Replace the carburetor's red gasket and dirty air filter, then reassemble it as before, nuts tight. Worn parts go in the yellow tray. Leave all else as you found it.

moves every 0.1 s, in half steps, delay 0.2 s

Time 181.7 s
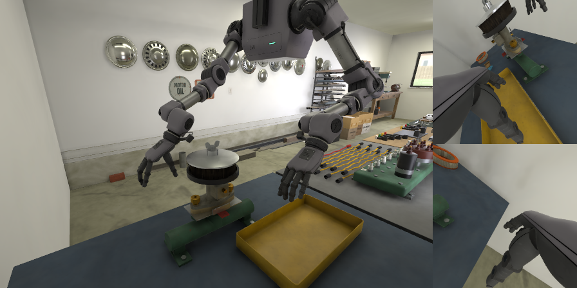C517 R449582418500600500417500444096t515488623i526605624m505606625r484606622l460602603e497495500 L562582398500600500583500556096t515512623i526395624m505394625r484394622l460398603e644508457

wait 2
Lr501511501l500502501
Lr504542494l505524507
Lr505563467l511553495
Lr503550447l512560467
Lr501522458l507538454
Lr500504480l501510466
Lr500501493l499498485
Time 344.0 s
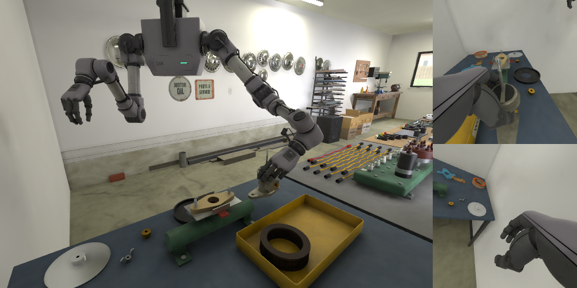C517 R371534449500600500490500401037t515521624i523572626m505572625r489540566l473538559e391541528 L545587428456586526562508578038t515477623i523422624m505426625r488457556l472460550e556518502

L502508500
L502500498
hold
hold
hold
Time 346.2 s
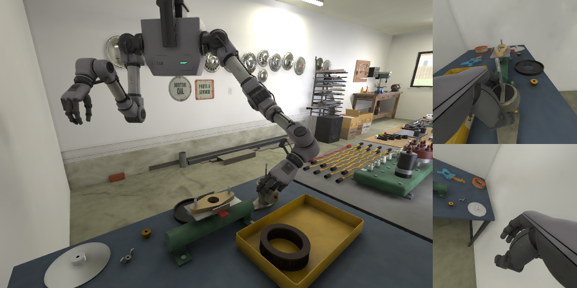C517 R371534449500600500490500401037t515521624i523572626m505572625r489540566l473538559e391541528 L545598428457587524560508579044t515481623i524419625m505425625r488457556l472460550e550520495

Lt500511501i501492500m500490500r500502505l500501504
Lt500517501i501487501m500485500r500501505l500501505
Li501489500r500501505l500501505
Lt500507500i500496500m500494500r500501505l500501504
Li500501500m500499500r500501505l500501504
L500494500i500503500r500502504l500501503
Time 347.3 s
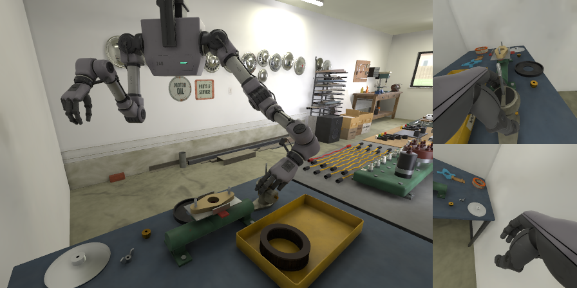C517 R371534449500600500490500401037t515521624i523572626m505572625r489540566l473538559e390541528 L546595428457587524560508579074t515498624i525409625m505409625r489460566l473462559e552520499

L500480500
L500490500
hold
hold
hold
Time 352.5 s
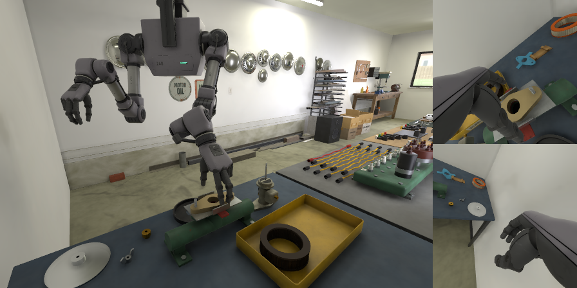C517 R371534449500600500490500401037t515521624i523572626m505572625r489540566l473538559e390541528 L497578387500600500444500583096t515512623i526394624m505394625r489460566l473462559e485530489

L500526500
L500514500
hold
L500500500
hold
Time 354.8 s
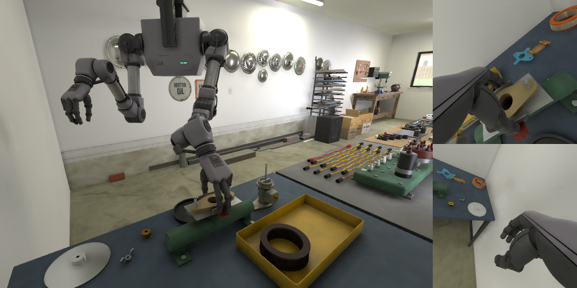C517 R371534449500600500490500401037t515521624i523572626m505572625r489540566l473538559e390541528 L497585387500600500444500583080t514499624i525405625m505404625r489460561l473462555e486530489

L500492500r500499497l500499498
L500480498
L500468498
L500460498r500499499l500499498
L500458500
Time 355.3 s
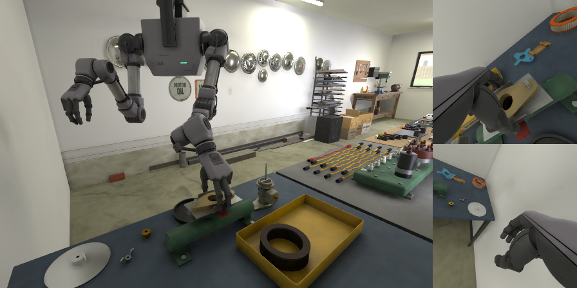C517 R371534449500600500490500401037t515521624i523572626m505572625r489540566l473538559e391541528 L497583387500600500444500583080t515499624i525405625m505404625r488459557l473461553e486530489

L500456498
L505456506
L514458519
L530462539
L546460560
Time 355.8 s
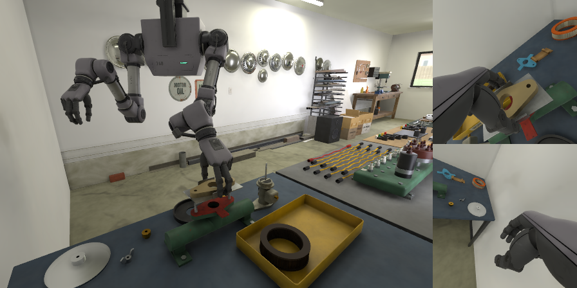C517 R371534449500600500490500401037t515521624i523572626m505572625r489540566l473538559e390541528 L498571388500600500444500583080t515499624i525405625m505404625r488458556l472460551e485530490

L556462575
L561468580
L563474584
L565478588t504465497r500499500l500499500
L566486590
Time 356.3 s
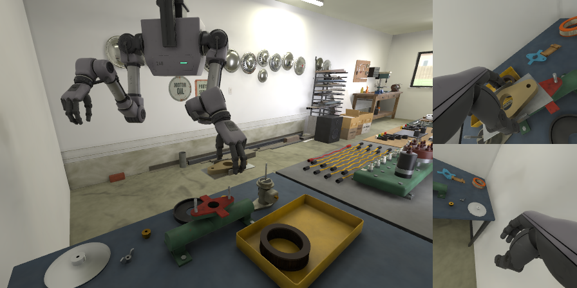C517 R371534449500600500490500401037t515521624i523572626m505572625r489540566l473538559e390541528 L512561408500600499444500583080t515499624i525405625m505404625r488458556l472460551e494538506

L563494588
L563504586
L563512588
L563524588
L559532582
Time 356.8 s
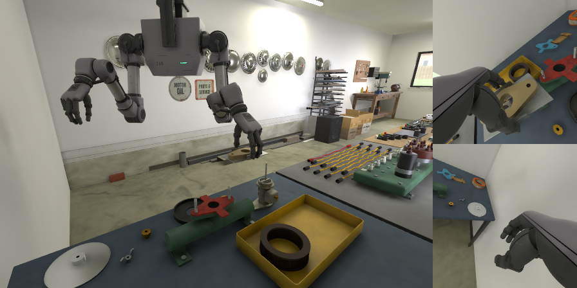C517 R371534449500600500490500401037t515521624i523572626m505572625r489540566l473538559e390541528 L528560429500600500444500583080t516499624i525404625m505404625r488457556l472459551e510541523

L555544581
L552556577
L547568570
L541576562
L534586555
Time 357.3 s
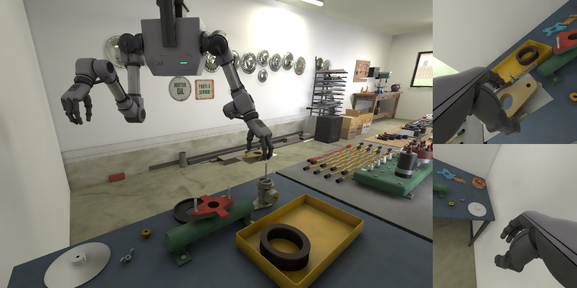C517 R371534449500600500490500401037t515521624i523572626m505572625r489540566l473538559e390541528 L542572451500600500444500583080t516499624i525404625m505404625r488457556l472459551e538531551

L529594545
L522596534
L515592525
L505578514
L503560506
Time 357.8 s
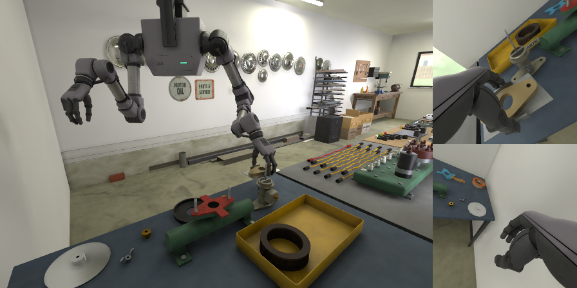C517 R371534449500600500490500401037t515521624i523572626m505572625r489540566l473538559e390541528 L550596463500600500444500583080t516499624i525404625m505404625r488457556l472459551e541525562

L500544500
L502534500t502466497
L500524500
L500510500
hold
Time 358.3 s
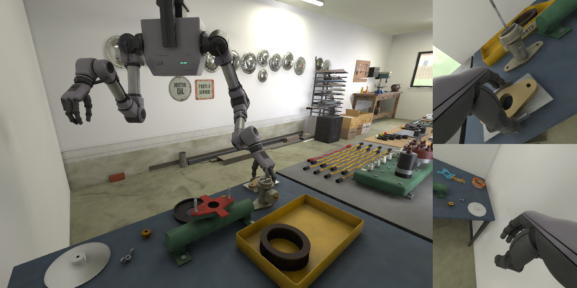C517 R371534449500600500490500401037t515521624i523572626m505572625r489540566l473538559e391541528 L551610465500600500444500583080t516499624i525404625m505404625r488457556l472459551e534530560

hold
Lt501482500i499510501m500509500
Lt501500500i500501500m500501500
Lt500501500i500499500m500499500
Li500499500
Lt500499500i500499500m500499500
Lt500499500i500499500m500499500
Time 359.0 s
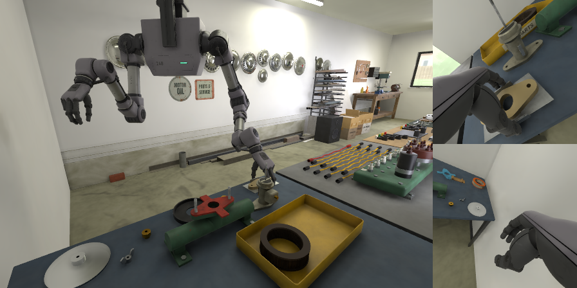C517 R371534449500600500490500401037t515521624i523572626m505572625r489540566l473538559e390541528 L551611465500600500444500583084t516502624i525403625m505403625r488457556l472459551e533530560

Lt500504500i500496500m500495500
Lt500508500i500496500m500493500r500502504l500502504
Lt499507500i500496500m500495500r500503506l500501504
Lt499502500i500499500m500499500r500503507l500501504
Lm500502500r500501506l500501504
Ll500501504
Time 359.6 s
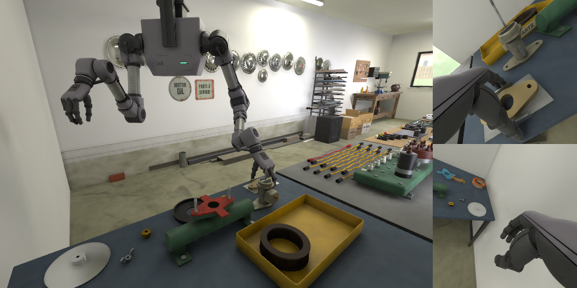C517 R371534449500600500490500401037t515521624i523572626m505572625r489540566l473538559e390541528 L551611465500600500444500583096t515510624i526397625m505397626r489460562l473461555e534530560

Ll500501504
Lr500500501
L500492500
L500478500
L500468500
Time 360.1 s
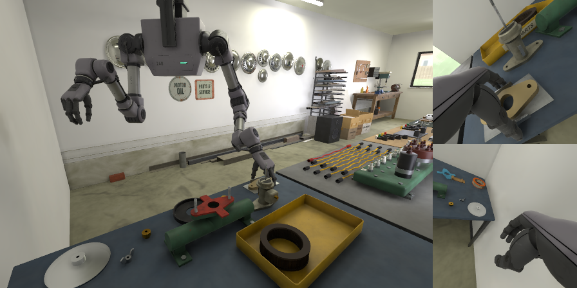C517 R371534449500600500490500401037t515521624i523572626m505572625r489540566l473538559e390541528 L551611465500600500444500583095t515508624i526398625m505398625r489460566l473462560e534530560

L500466500
L500474498
L500488500
hold
hold
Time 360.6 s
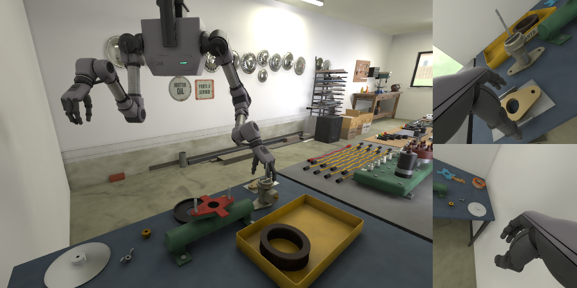C517 R371534449500600500490500401037t515521624i523572626m505572625r489540566l473538559e390541528 L551604464500600500444500583095t515508624i526398625m505398625r489460566l473462560e537528562

hold
L493486495t500496500i500504500m500503500
L483470490t500492500i499508500m500507500
L468450479t500490500i499510500m500509500
L455436470t500489500i499510500m500510500
L442428460t500494500i499505500m500511500
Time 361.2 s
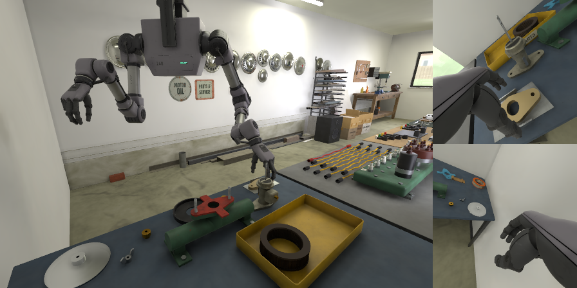C517 R371534449500600500490500401037t515521624i523572626m505572625r489540566l473538559e390541528 L549600464500600500444500583087t515504624i525403625m505402625r489460566l473462560e537528562

L439432452t500494500i500505500m500505500
L436438442t500495500i500505500m500505500
L435442434t500492500l500500499
L436450428t500499500i500501500m500501500l500501500
L442458424t500497500i500503500m500502500
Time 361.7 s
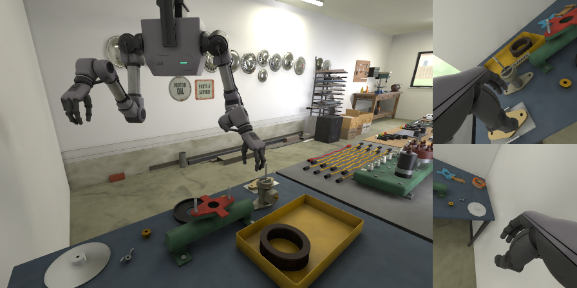C517 R371534449500600500490500401037t515521624i523572626m505572625r489540566l473538559e391541528 L535583453500600500444500583063t515492624i524414625m505414626r489460566l473462560e523535555

L443464415t500501500i500501500m500501500
L447470411t500501500
L452476408i500499500l500499500
L456480406
L460484404
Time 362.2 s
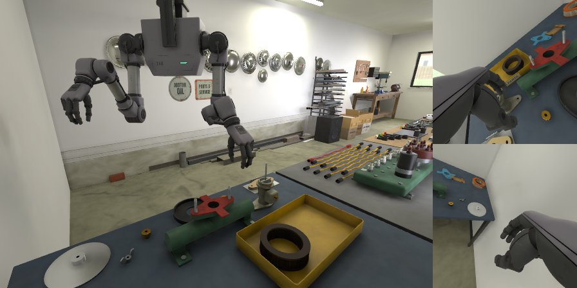C517 R371534449500600500489500401037t515521624i523572626m505572625r489540566l473538559e391541528 L519572431500600500444500583057t515489624i524417625m505417626r489460566l473463560e500542531

L463490399
L467494397
L472498400
L475502398
L478508404
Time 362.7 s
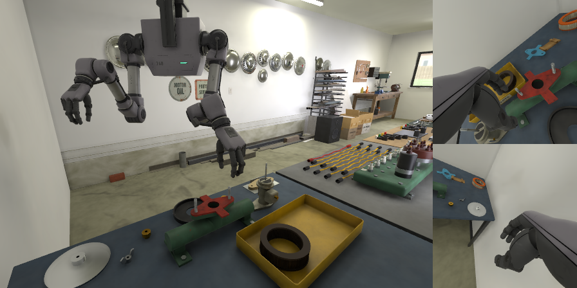C517 R371534449500600500490500401037t515521624i523572626m505572625r489540566l473538559e391541528 L508569405500600501444499583058t515490624i524416625m505417626r489460566l473462560e491538505

L485512417
L491516433
L496524458
L498530478
L500530496
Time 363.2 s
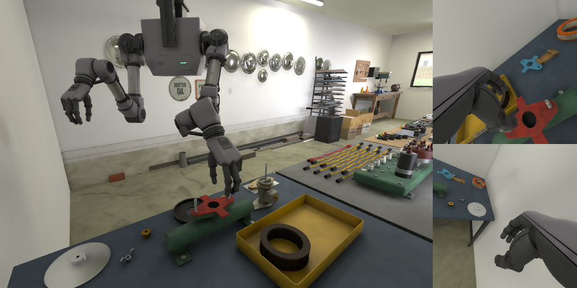C517 R371534449500600500490500401037t515521624i523572626m505572625r489540566l473538559e391541528 L503571381500600501444499583058t515490624i524416625m505417626r489460566l473462560e489527483

L500524500
L500514500
hold
hold
hold
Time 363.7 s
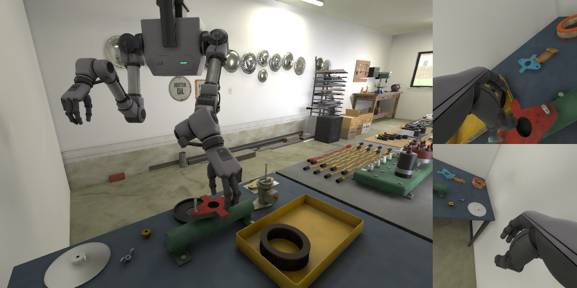C517 R371534449500600500490500401037t515521624i523572626m505572625r489540566l473538559e391541528 L503577379500600500444500583058t515490624i524416625m505417626r489460566l473462560e490526480

hold
L500512502
L500526502
L500538502
L498540500500500498500
L498538500
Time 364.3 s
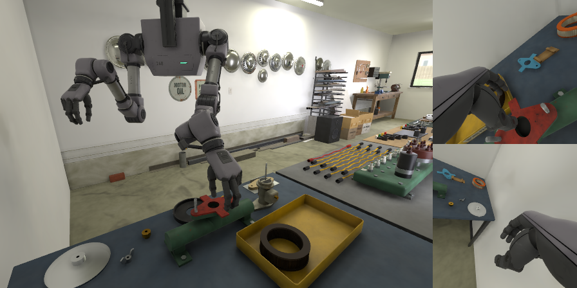C517 R371534449500600500490500401037t515521624i523572626m505572625r489540566l473538559e391541528 L503580379500600500444500583058t515490624i524416625m505417626r489460566l473462560e490526481

L498530500
L502516500
L502504500
hold
hold
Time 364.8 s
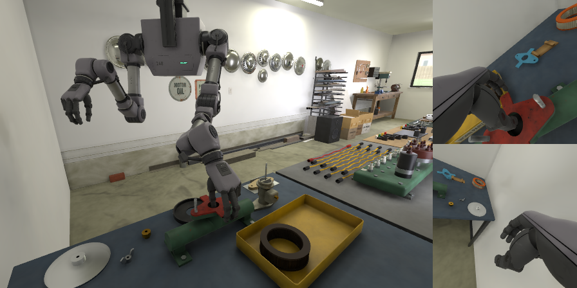C517 R371534449500600500490500401037t515521624i523572626m505572625r489540566l473538559e391541528 L503588379501600500444500583058t515490624i524416625m505417626r489460566l473462560e490525479

Lt500498500i500502500m500502500
Lt500495500i500505500m500505500
Lm500505500
Lt500495500i500505500m500505500
Lt500496500i500505500m500505500
Lt500496500i500505500m500506500
